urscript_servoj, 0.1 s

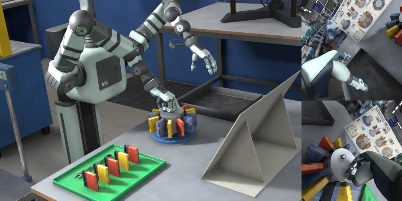R joints 146 6 46 123 40 6 10, 455 -35 101, 1 0 -100, 99 16 1, 4, tips 15 28 90, 15 54 91, 6 37 63, -8 34 55. L joints 158 53 49 129 66 -4 -21, 441 242 184, 0 1 -100, -100 4 0, 81, tips 13 10 103, 18 -89 104, 3 -89 105, -11 -90 102. Torso joints 597. Base. Camera 1416 -1277 784, -60 71 -37, 79 61 -9
servoj([2.5532, 0.1085, 0.8053, 2.1553, 0.6925, 0.1057, 0.1747]) # right
rq_move(242) # right
set_thumb([0.015, 0.028, 0.090]) # right
set_index([0.015, 0.054, 0.091]) # right
set_middle([0.006, 0.037, 0.063]) # right
set_ring([-0.008, 0.034, 0.055]) # right
servoj([2.7494, 0.9172, 0.8531, 2.2514, 1.1477, -0.0755, -0.3716]) # left
rq_move(0) # left
set_thumb([0.013, 0.010, 0.103]) # left
set_index([0.018, -0.089, 0.104]) # left
set_middle([0.003, -0.089, 0.105]) # left
set_ring([-0.011, -0.090, 0.102]) # left
set_torso([0.597])
set_base([0.000, 0.000, 0.0000])

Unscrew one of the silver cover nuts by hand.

servoj([2.5042, 0.3105, 0.7292, 2.1427, 0.4290, 0.0734, -0.4379]) # right
rq_move(255) # right
set_thumb([0.015, 0.033, 0.088]) # right
set_index([0.016, 0.048, 0.089]) # right
set_middle([0.006, 0.037, 0.060]) # right
set_ring([-0.008, 0.034, 0.053]) # right
servoj([2.7502, 0.9197, 0.8520, 2.2513, 1.1486, -0.0755, -0.3742]) # left
set_base([0.000, 0.000, -0.0001])
